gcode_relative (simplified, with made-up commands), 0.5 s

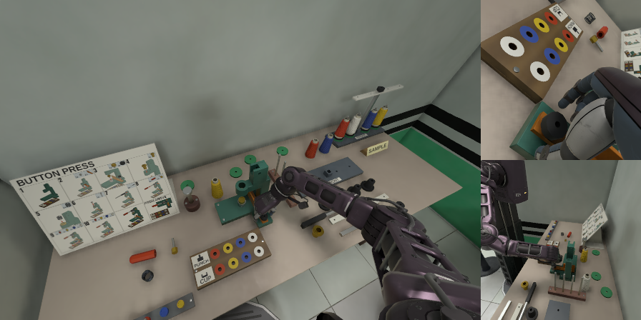R 427 -139 42, 1 0 -100, -26 97 0, 32, tips 12 9 104, 13 70 105, 5 36 62, -9 34 55, -18 33 50. Base. Camera 129 -13 700, 66 -9 -75, -14 -99 0

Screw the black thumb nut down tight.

G91 G1 X-0.2 Y-0.3 Z0.3 A0.0 B0.0 C0.0 S24.9
M100 (thumb) 1.0 5.1 0.0
M100 (index) 0.1 -4.6 -0.1
